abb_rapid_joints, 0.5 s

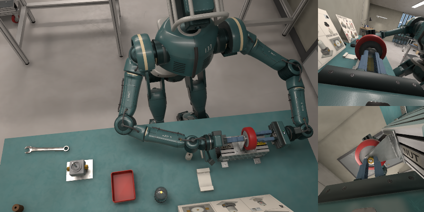R joints 59 27 -74 93 -31 21 22, 485 110 166, 14 99 1, -30 5 -95, 16. L joints 61 52 -70 70 -12 81 -100, 497 194 166, -12 -99 3, -99 12 -2, 17. Torso joints 330. Base. Camera 778 -345 1204, -45 14 -88, 25 97 2
T_ROB_R: MoveAbsJ [59.0,26.8,-74.0,92.7,-31.4,20.6,22.1], vmax, fine, tool0;
T_ROB_R: g_MoveTo 16.4;
T_ROB_L: MoveAbsJ [61.3,52.3,-70.3,70.0,-12.0,81.3,-100.5], vmax, fine, tool0;
T_ROB_L: g_MoveTo 17.2;
Set_torso [330.4];
Set_base [0.0,0.0,0.0];

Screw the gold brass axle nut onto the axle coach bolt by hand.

T_ROB_R: MoveAbsJ [66.6,27.8,-84.3,92.3,-4.2,18.7,64.7], vmax, fine, tool0;
T_ROB_R: g_MoveTo 14.1;
T_ROB_L: MoveAbsJ [61.3,52.3,-70.3,70.1,-12.0,81.2,-100.5], vmax, fine, tool0;
